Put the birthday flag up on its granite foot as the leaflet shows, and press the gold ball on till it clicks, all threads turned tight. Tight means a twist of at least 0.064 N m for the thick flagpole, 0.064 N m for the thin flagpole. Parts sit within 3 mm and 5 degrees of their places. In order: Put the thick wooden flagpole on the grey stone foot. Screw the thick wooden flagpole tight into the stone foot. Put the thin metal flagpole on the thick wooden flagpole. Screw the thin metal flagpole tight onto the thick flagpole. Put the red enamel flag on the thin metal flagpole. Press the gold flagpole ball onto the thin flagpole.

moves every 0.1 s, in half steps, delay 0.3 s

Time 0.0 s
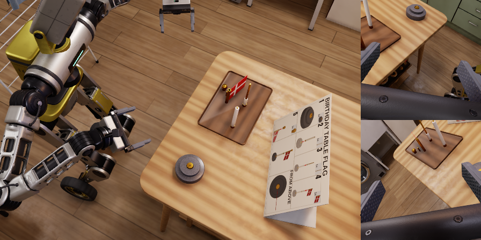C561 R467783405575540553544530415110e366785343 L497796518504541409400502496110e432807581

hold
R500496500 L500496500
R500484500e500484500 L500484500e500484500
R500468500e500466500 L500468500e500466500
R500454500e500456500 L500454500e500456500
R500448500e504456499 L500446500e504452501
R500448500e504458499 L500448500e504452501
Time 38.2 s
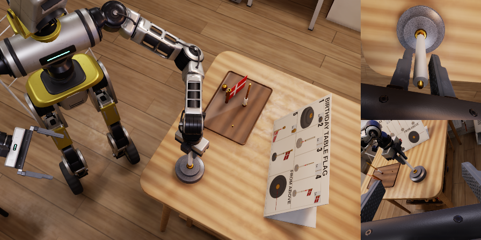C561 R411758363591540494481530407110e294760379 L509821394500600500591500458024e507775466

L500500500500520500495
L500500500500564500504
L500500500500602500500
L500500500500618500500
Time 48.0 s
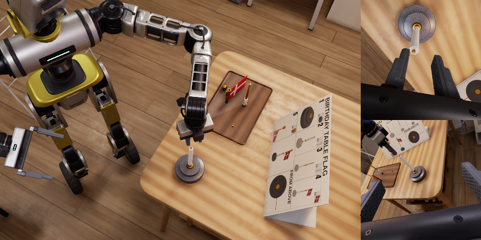C561 R411758363591540494481530407110e294760379 L513798400500600500590500543037e515751473

L550510564500406500500
L550510564500406500500
L552508564500406500500
L552508563500406500500
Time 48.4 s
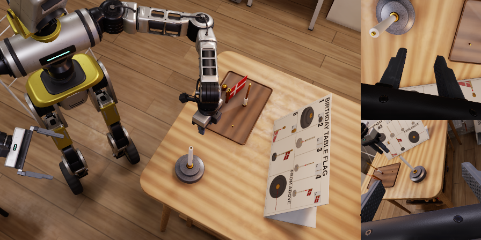C561 R411758363591540494481530407110e294760379 L524799413500600500543500591040e516751486

L552508563500406500500
L550508562500406500500
L550508562500408500500
L550508562500408500500
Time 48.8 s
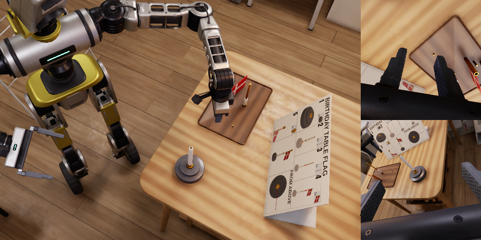C561 R411758363591540494481530407110e294760379 L535801427500600500475500597040e516750497

L550508564500406500500
L550508564500406500500
L550508562500406500500
L552508563500406498500
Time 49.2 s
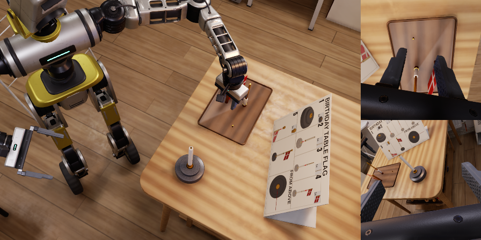C561 R411758363591540494481530407110e294760379 L546803440500600500419500558040e514748506

L552508563500408498500
L550508564500408500500
L550512564500408500500
L549516560500410500500
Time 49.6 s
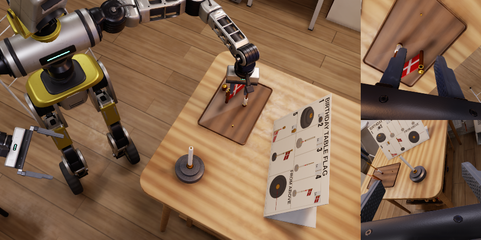C561 R411758363591540494481530407110e294760379 L557804454500600500400500493040e512747511

L536524546500430500500
L522532528500458500500
L511526513502482499500
hold
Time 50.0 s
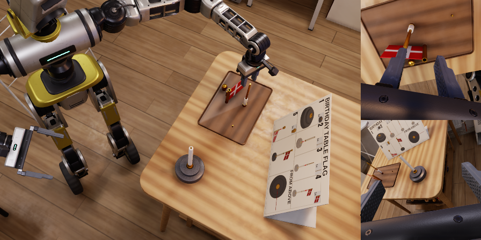C561 R411758363591540494481530407110e294760379 L567807467500600500426500433040e512747513

L500502500500500500500
hold
hold
L500526498500500500490
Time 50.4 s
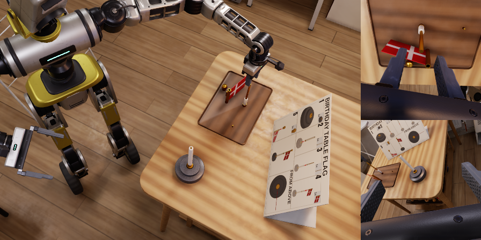C561 R411758363591540494481530407110e294760379 L569811469500600500435500424040e512747512

L500552498
L500568498e503510486
L502568500
L500560498
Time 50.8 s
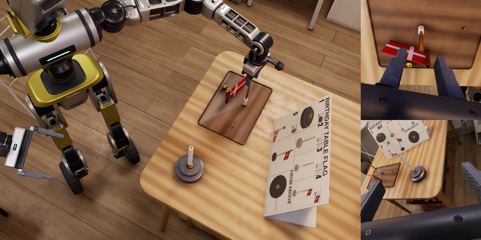C561 R411758363591540494481530407110e294760379 L569815469500600500435500424030e512749511

L500550500
L500528500
hold
hold
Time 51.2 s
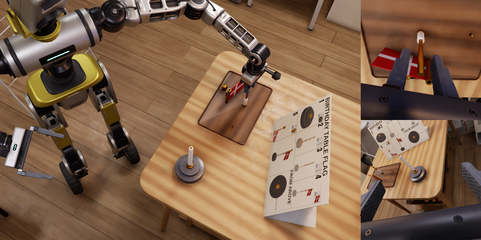C561 R411758363591540494481530407110e294759379 L569829469500600500435500424030e513752508

L500500500500500498470
L500500500
hold
hold
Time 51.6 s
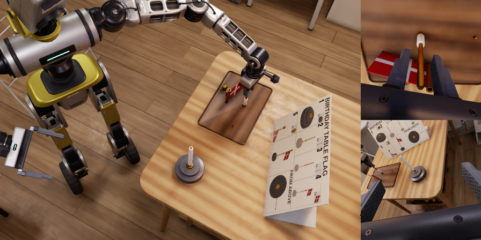C561 R411758363591540494481530407110e294759379 L569831469500600500435500424030e513752508

hold
hold
L500474500
L499446498
L494420492500494500500
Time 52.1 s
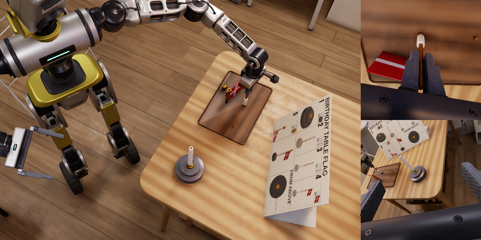C561 R411758363591540494481530407110e294759379 L569831469501600500435501424008e513752508

L484410480500486502500
L468418461500472502500
L452434443500458500500
L443446430500450500500
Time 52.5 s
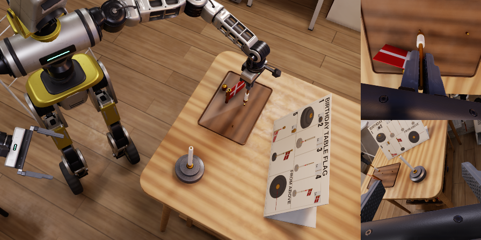C561 R411758363591540494481530407110e294759379 L568816467501600500439500421008e512748511

L440452425500448500500
L440456425500448502500
L440454427500446502500
L440454425500446502500
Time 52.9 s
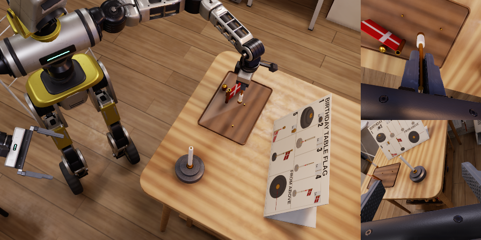C561 R411758363591540494481530407110e294759379 L557803453501600500469501405008e513746511

L440454425500446500500
L440454425500446500500e512496451
L440454427500446500500
L440454427500446500500
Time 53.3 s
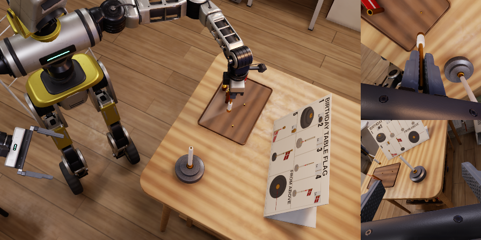C561 R411758363591540494481530407110e294759379 L544794438500600500508500400008e515747503

L440456427500446500500
L440454425500446502500
L440454425500448502500
Re500498500 L440454427500448500500e497472429
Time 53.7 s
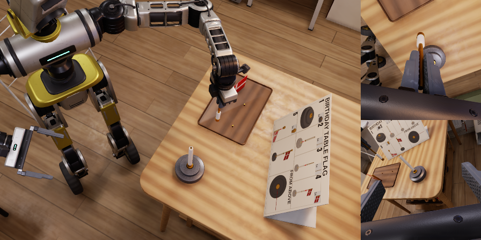C561 R411758363591540494481530407110e294760379 L531784422501600501545500411008e517746490

L440456427498446500500e492452432
L442458428498446500500e488444439
L447466433500452500500e483442442
L461490451500464500500
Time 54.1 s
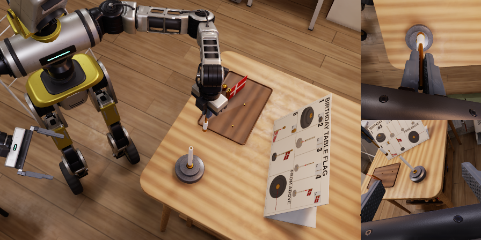C561 R411758363591540494481530407110e294759379 L518774406500600500576500435008e516740475

L476510471500478500500
L490516489500490500500
hold
hold
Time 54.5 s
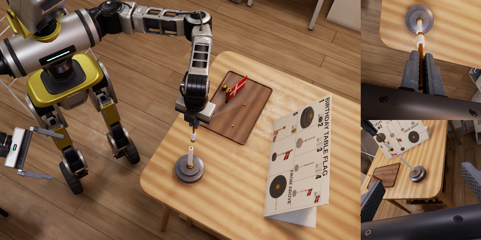C561 R411758363591540494481530407110e294759379 L509771395501600501591500458008e513733465

hold
L502520500498500501500
L502538500
L500540500500500502500
L498528500
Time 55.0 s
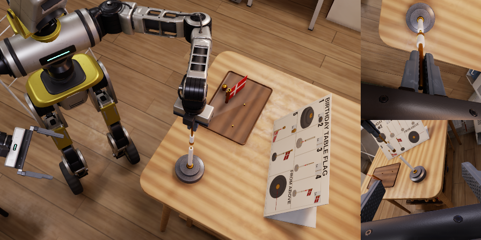C561 R411758363591540494481530407110e294759379 L509772395501600500591500459008e514734465

L500520500
L502514500
L502508500
hold
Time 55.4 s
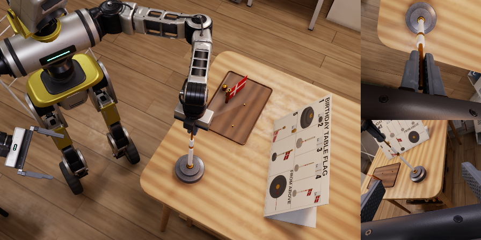C561 R411758363591540494481530407110e294759379 L509780395499600500591500459008e514737466

hold
L502502500500550500500
L502502499498600500500
L502502499498620500500
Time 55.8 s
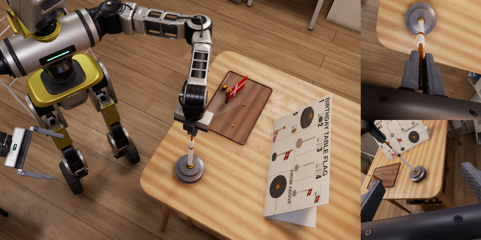C561 R411758363591540494481530407110e294759379 L509781395500600500591500459008e514738466

L502502499498620500500
L500502498498622500500
L500502498498622500500e500496500
L500502498500622500500
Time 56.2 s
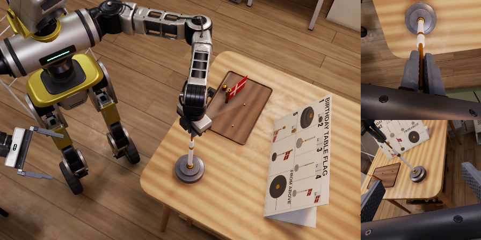C561 R411758363591540494481530407110e294759379 L509781395500600500545500410008e514738466

L500502498500622500500
L500502498498622500500
L499502498498622500500
L499502498498622500500
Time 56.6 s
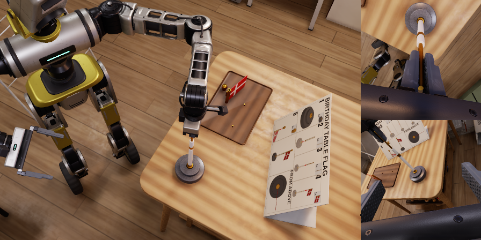C561 R411758363591540494481530407110e294760379 L509781394500600500458500409008e514738465

L499504498498622500500
L498504500498622500500
L498504500498622500500
L498504500498622500500e501496504
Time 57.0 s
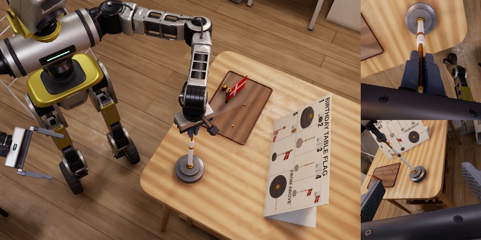C561 R411758363591540494481530407110e294760379 L509781394500600500403500476008e514739465

L498504500500622500500
L500504500500622500500
L500504500500622500500
L500504502498622500500
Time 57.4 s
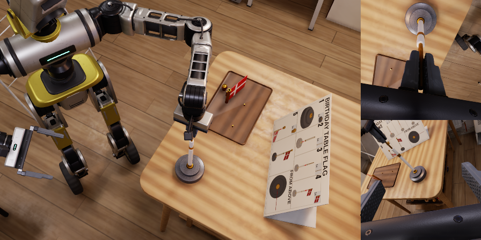C561 R411758363591540494481530407110e294759379 L509781394500600500420500560008e514738465

L500504502498622500500
L500504500500622500500
L502504500500622500500
L501504502500624500500
